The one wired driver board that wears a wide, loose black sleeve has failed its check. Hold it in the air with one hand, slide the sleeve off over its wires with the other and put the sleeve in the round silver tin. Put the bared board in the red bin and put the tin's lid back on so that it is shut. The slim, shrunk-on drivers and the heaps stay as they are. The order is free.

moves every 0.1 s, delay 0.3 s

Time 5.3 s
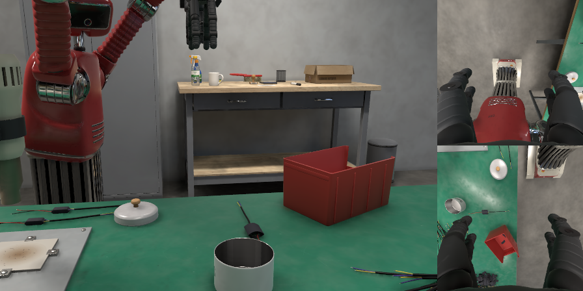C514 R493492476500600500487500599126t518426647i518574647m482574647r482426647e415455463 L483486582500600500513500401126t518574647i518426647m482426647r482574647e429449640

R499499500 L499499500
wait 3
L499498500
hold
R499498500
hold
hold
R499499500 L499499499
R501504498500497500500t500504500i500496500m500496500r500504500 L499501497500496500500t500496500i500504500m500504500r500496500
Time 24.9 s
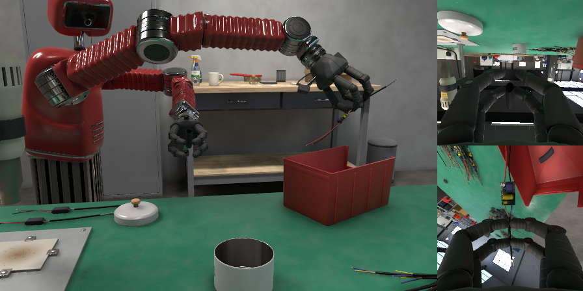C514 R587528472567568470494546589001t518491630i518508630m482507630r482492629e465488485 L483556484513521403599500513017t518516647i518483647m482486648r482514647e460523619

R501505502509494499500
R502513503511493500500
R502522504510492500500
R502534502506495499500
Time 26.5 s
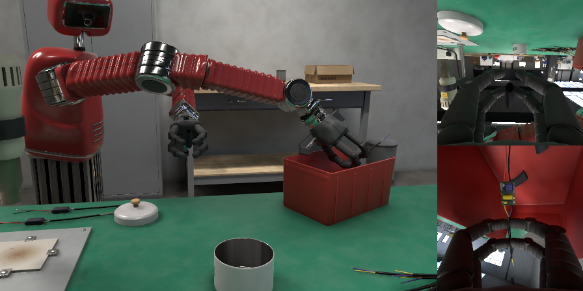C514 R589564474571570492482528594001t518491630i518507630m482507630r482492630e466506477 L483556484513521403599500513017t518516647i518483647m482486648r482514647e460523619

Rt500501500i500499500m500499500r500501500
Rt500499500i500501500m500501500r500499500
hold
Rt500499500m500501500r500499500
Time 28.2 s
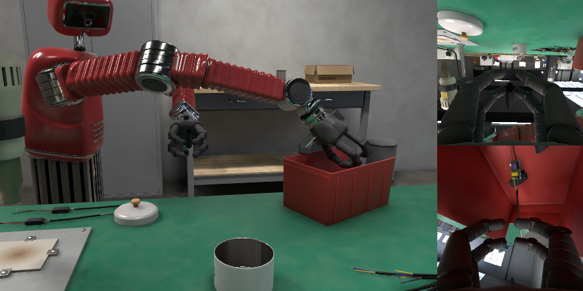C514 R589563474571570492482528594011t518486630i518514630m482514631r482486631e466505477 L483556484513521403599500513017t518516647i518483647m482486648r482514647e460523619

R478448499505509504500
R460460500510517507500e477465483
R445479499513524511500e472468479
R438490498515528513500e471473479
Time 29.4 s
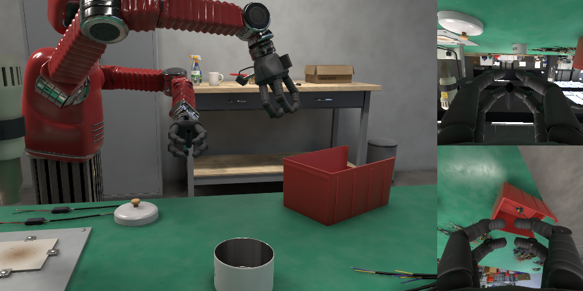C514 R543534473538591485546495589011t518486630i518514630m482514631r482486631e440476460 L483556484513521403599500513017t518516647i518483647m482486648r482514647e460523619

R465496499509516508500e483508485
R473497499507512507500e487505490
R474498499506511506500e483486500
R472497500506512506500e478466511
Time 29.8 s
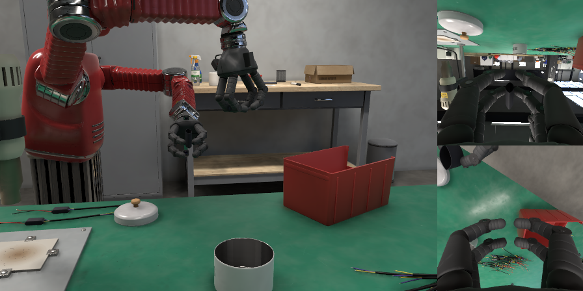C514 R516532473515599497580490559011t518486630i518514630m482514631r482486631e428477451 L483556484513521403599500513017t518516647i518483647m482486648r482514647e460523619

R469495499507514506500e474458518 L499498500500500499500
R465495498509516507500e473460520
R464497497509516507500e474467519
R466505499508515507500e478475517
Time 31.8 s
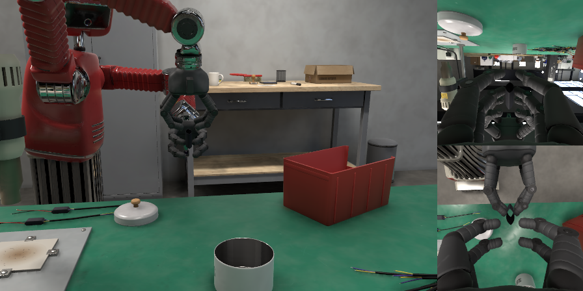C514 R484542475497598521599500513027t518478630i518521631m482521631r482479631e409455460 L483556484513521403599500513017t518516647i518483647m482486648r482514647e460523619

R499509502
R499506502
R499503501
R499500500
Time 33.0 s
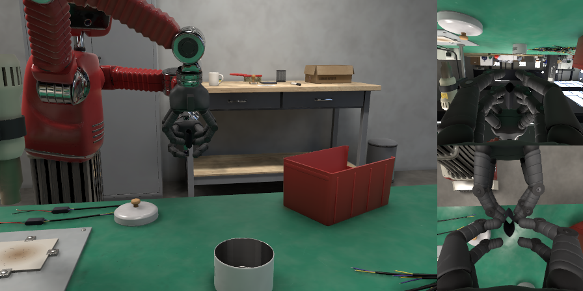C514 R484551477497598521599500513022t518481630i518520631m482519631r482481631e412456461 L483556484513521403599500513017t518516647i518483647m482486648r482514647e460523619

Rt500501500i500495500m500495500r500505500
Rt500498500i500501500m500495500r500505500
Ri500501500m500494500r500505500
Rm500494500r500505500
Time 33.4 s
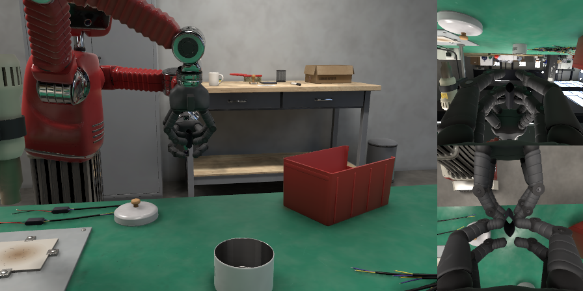C514 R484551477497598521599500513014t518484631i518515631m482514631r482486631e412456461 L483556484513521403599500513017t518516647i518483647m482486648r482514647e460523619

Rt500502499i500498499m500499499r500501499
Rt500505498i500494497m500497497r500504497
Rt500507497i500490495m500493495r500507495
Rt500507497m500492495r500508495
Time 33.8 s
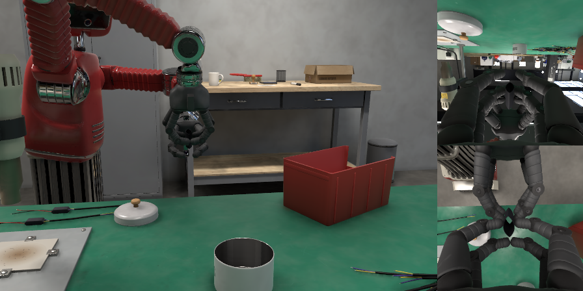C514 R484551477497598521599500513016t518483631i518514631m482507631r482493631e412456461 L483556484513521403599500513017t518516647i518483647m482486648r482514647e460523619

Ri500491496r500507496
Rt500506498
hold
hold
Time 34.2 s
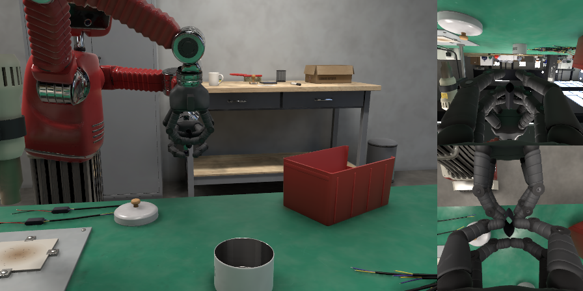C514 R484551477497598521599500513011t518485630i518512630m482506630r482494629e412456461 L483556484513521403599500513017t518516647i518483647m482486648r482514647e460523619

Lm500502500r500499500
Lm500500501r500499500
Lt500501500i500499500m500499500r500501500
hold
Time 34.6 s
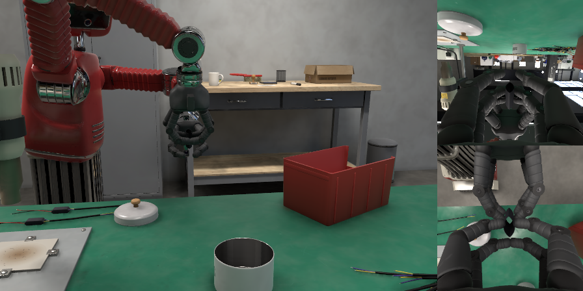C514 R484551477497598521599500513011t518486630i518513631m482506630r482494629e412456461 L483556484513521403599500513017t518516647i518483647m482486647r482514647e460523619

Lt500502500i500498500m500499499r500501499
Lt500502500i500498500m500498500r500501500
Lt500505500i500495500m500495500r500505500
Lt500508500i500492500m500490500r500510500
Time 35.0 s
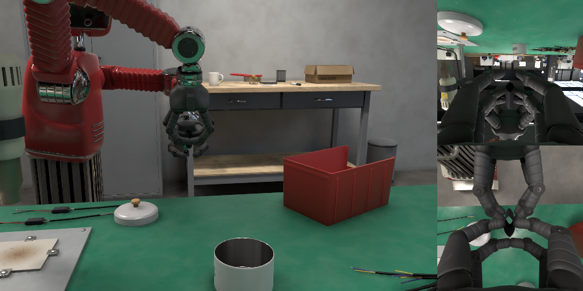C514 R484551477497598521599500513011t518486630i518513631m482506630r482494629e412456461 L483556484513521403599500513018t518517647i518483647m482485648r482515648e460523619

Lt500506500m500492499
Lt500502500i500497500r500505499
hold
hold
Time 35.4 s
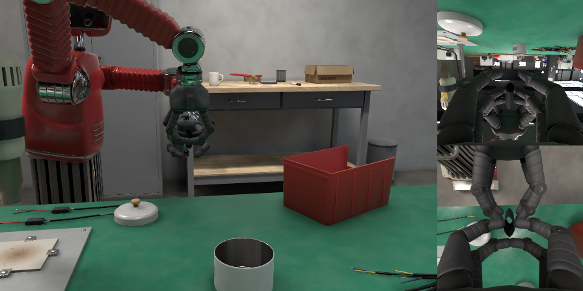C514 R484551477497598521599500513011t518486630i518513631m482506630r482494629e412456461 L483556484513521403599500513029t518523647i518478647m482480648r482520647e460523619

hold
hold
R499494499 L498498504
R500485496499500500500 L497496512
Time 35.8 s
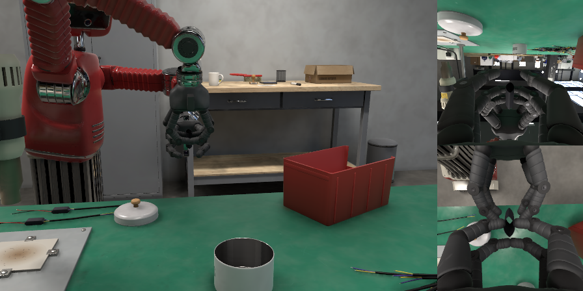C514 R484551477497598521599500513011t518486630i518513631m482506630r482494629e412456461 L483556484513521403599500513034t518525647i518475647m482475647r482525647e460523619

R502477488498500499500 L497493522
R506475478497499499500 L496491531
R511482464494497498500 L495490538
R515494452491495497500 L495489543
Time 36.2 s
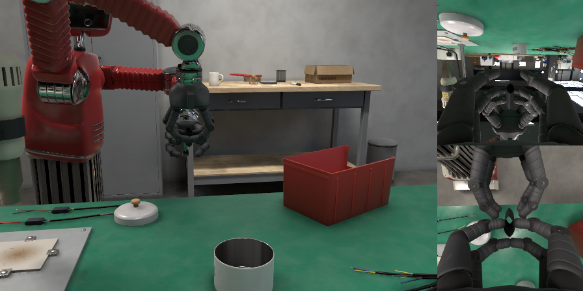C514 R485548476497598520599500513011t518486630i518513631m482506630r482494629e411456461 L483556486513521403599500513034t518525647i518475647m482475647r482525647e461522621

R518502444489495497500 L495489543
R519506440489495497500 L496489539
R519507438488494497500 L497491531
R519507439488494496500 L497493522
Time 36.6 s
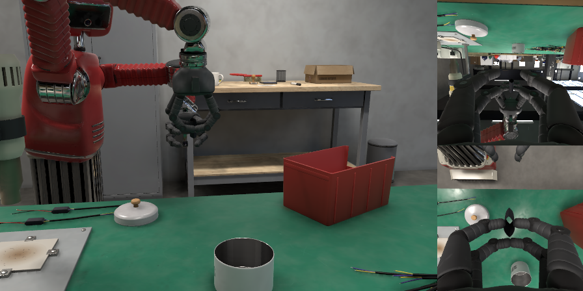C514 R488541465499599514599499516011t518486630i518513631m482506630r482494629e412456461 L481553499513521403599500514034t518525647i518475647m482475647r482525647e463515636

R519507440488494496500 L498495513
R520507439488494496500
R520507439487494496500
R520507438487494496500
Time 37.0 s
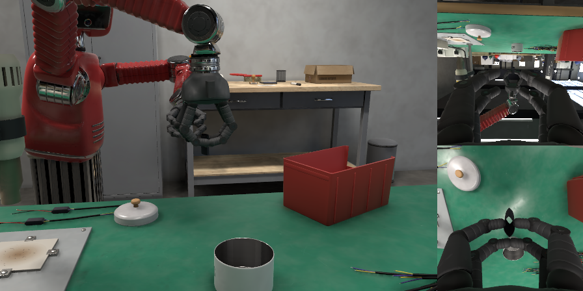C514 R497544435503600496597498526011t518486630i518513631m482506630r482494629e419462458 L480549516513521403599500514034t518525647i518475647m482475647r482525647e462512650

R519507441488495496500
R519508442488495496500
R516513449490495496500
R512519463492496497500
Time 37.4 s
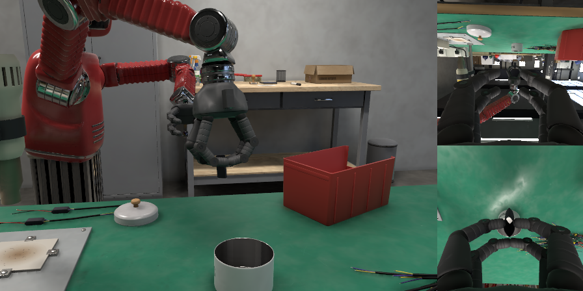C514 R505547412508598482594498533011t518486630i518513631m482506630r482494629e428471455 L480548517513521403599500513034t518525647i518475647m482475647r482525647e462512652

R507523476494498498500
R504521489497499498500
R502514497
L498498500
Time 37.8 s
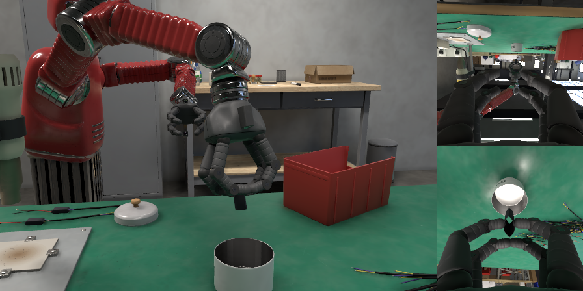C514 R512554388514594468591500540011t518486630i518513631m482506630r482494629e437485453 L480548517513521403599500513034t518525647i518475647m482475647r482525647e462512652

R499500500
hold
hold
hold
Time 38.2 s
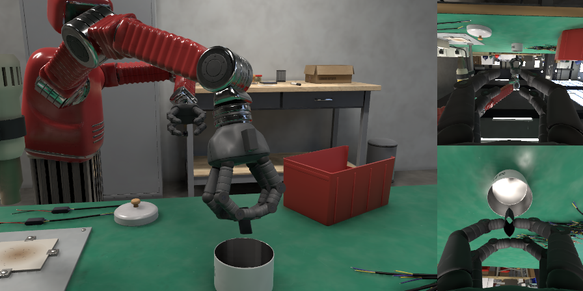C514 R514560385516593466591500541011t518486630i518513631m482506630r482494629e439489452 L480548517513521403599500513034t518525647i518475647m482475647r482525647e462512652

R500503500
R500509501
R500515501500500501500
R499518500
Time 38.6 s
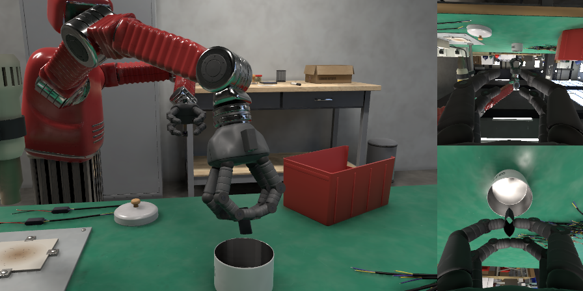C514 R514560385516593466591500541011t518486630i518513631m482506630r482494629e439489452 L480548517513521403599500513034t518525647i518475647m482475647r482525647e462512652

R500519500
R499517500
R499513500
R499509500
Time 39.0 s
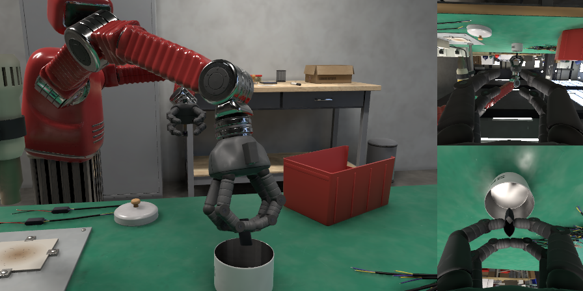C514 R514566385515593465591501541011t518486630i518513631m482506630r482494629e440492452 L480548517513521403599500513034t518525647i518475647m482475647r482525647e462512652

hold
R499500500t500506496i500491496
hold
hold
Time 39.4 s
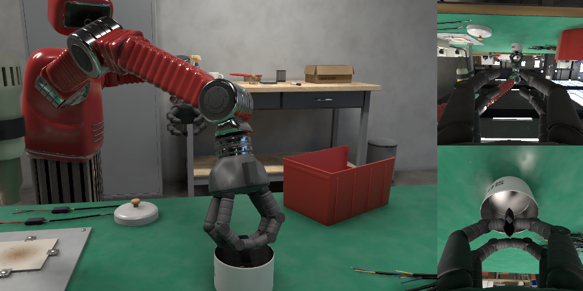C514 R514573385515593466591501541011t518486630i518513631m482506630r482494629e441494451 L480548517513521403599500513034t518525647i518475647m482475647r482525647e462512652

R500498500t500504498i500493497m500495497r500505497
Rt500501499i500497499m500498499r500502499
Rt500499500i500500499m500501500r500499500
Ri500501500
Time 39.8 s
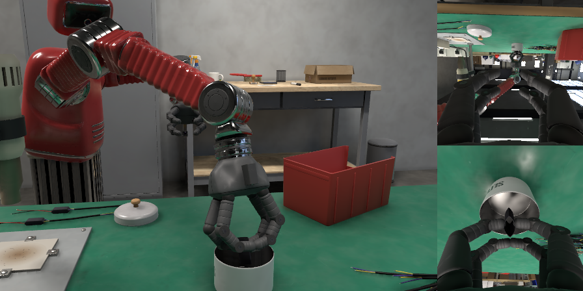C514 R514573385515593466591500541011t518486630i518513631m482506630r482494629e441495451 L480548517513521403599500513034t518525647i518475647m482475647r482525647e462512652

Rt500499500m500501500r500499500
Ri500501500m500501500r500499500
Rt500497500i500503500m500503500r500497500
Rt500493501i500507499m500508500r500491500
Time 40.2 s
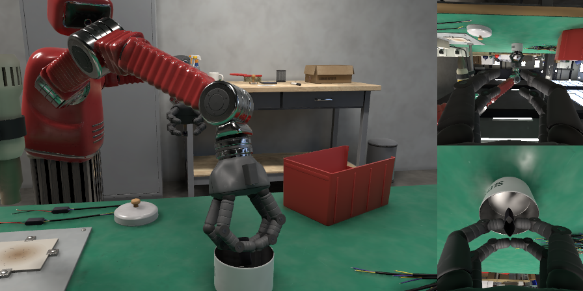C514 R514573385515593466591500541014t518485630i518514631m482507630r482493630e441495451 L480548517513521403599500513034t518525647i518475647m482475647r482525647e462512652

Rt500494500m500511500r500489500
Rt500498500i500503500r500491501
Rt500502500m500506501
Rt500502500i500499500
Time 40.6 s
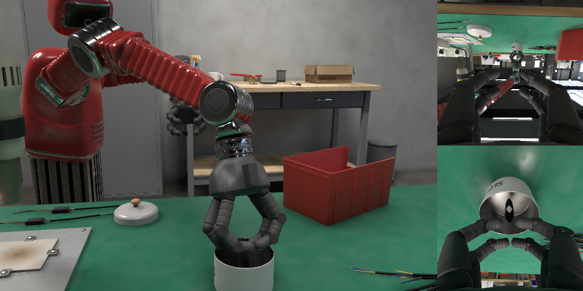C514 R514573385515593466591500541021t518481630i518517631m482511630r482489630e441495451 L480548517513521403599500513034t518525647i518475647m482475647r482525647e462512652

hold
hold
hold
hold
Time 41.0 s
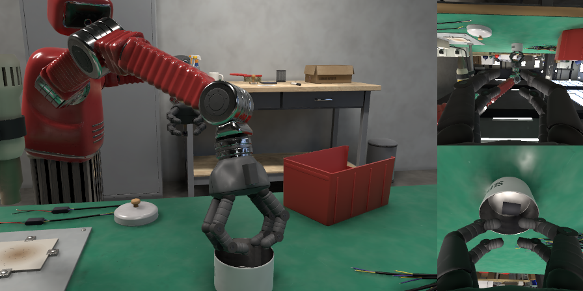C514 R514573385515593466591500541026t518479631i518521631m482519630r482481630e441495451 L480548517513521403599500513034t518525647i518475647m482475647r482525647e462512652

R499497500
R499489500
R498480501500499500500
R495472505500498500500e486483497
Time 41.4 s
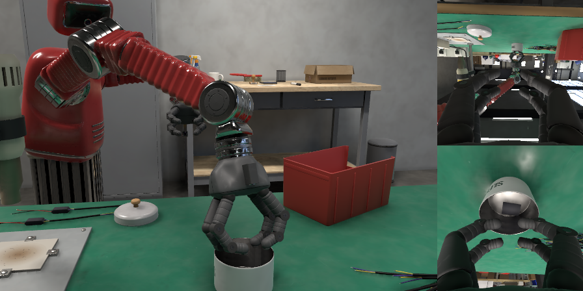C514 R514573385515593466591500541024t518480630i518520631m482520631r482480630e441495451 L480548517513521403599500513034t518525647i518475647m482475647r482525647e462512652

R490468511500496500500e479474496
R483477519500492500500e472466497
R477489526500489500500e467465498
R473496531501488500500
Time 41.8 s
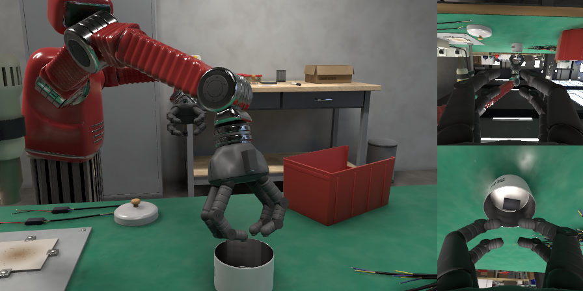C514 R513567386516593466590501543024t518480630i518520631m482520631r482480630e438490451 L480548517513521403599500513034t518525647i518475647m482475647r482525647e462512652

R469498536501486501500
R466498541501483501500
R462498545501482501500
R460498547501481501500
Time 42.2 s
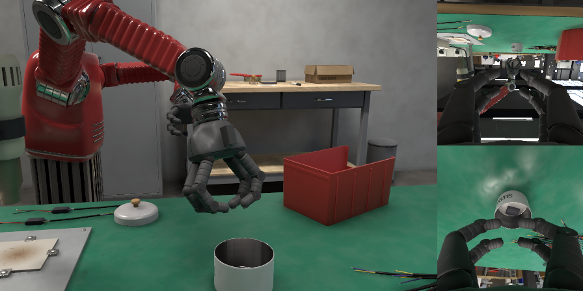C514 R506561394520592468585500553024t518480630i518520631m482520631r482480630e424476450 L480548517513521403599500513034t518525647i518475647m482475647r482525647e462512652

R459498548501480501500
R459498549501480501500
R460499548501481501500e457488506
R460499549501481501500e450500499
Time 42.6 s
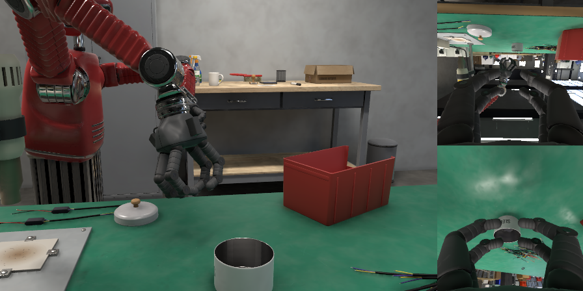C514 R490560415528593475566500575024t518480630i518520631m482520631r482480630e407463452 L480548517513521403599500513034t518525647i518475647m482475647r482525647e462512652

R461499547501481501500e444512492
R463499544500481501500e444522488
R469503537500484501500e455526487
R477509528501488501500e473521490
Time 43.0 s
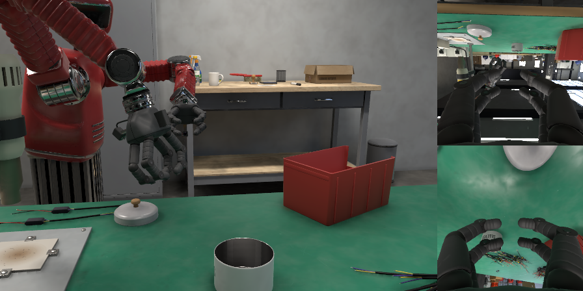C514 R473560436533593484543500590024t518480630i518520631m482520631r482480630e387458455 L480548517513521403599500513034t518525647i518475647m482475647r482525647e462512652

R487514517501493502500e491512494
R494516507500497501500e504506495
R498511502
hold
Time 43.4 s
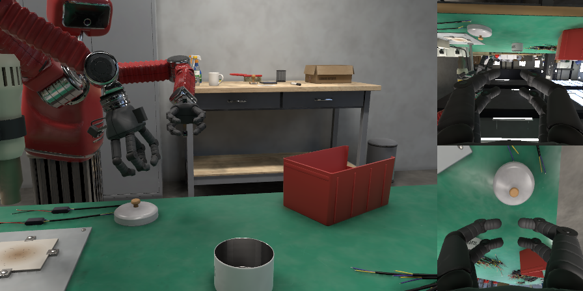C514 R460562452536593493521500598024t518480630i518520631m482520631r482480630e368466451 L480548517513521403599500513034t518525647i518475647m482475647r482525647e462512652

hold
hold
hold
hold
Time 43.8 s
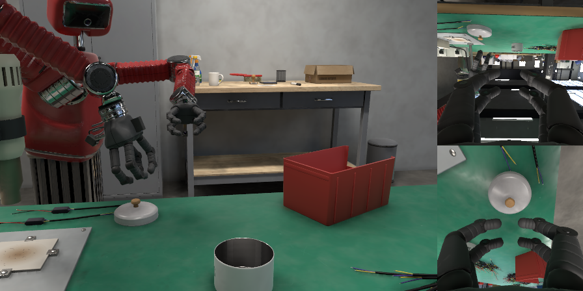C514 R459567454535593494518500598024t518480630i518520631m482520631r482480630e369468450 L480548517513521403599500513034t518525647i518475647m482475647r482525647e462512652

R500503500t500498500i500503500m500503500r500497500
R500508500t500496500i500504500m500504500r500496500
R500512500
R500513500r500498500
R499513500
